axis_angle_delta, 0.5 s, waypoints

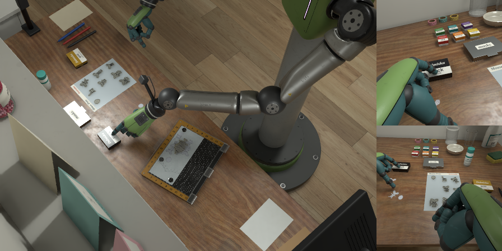R 585 -185 121, -6 55 -84, 100 8 -1, 0, tips 21 44 80, 17 48 124, 6 44 74, -10 40 66, -22 38 59. L 733 65 28, 27 -40 -87, -89 -46 -6, 70, tips 15 12 123, 16 -102 124, 6 -43 74, -10 -40 66, -21 -39 60. Camera 821 882 1479, -18 -45 -88, -94 33 2

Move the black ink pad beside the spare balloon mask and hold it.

right position: 0.0 0.0 0.0; thumb: 0.0 0.1 -0.1; index: 0.0 0.0 0.0; middle: 0.0 0.0 0.0; ring: 0.0 0.0 0.0; little: 0.0 0.0 0.0
left position: 0.6 0.7 1.4; rotation: -0.85 0.42 0.32 1.6; gripper: 5.4; thumb: 0.0 -1.1 0.2; index: -0.1 1.0 0.2; middle: 0.0 0.0 0.0; ring: 0.0 0.0 0.0; little: 0.0 0.0 0.0
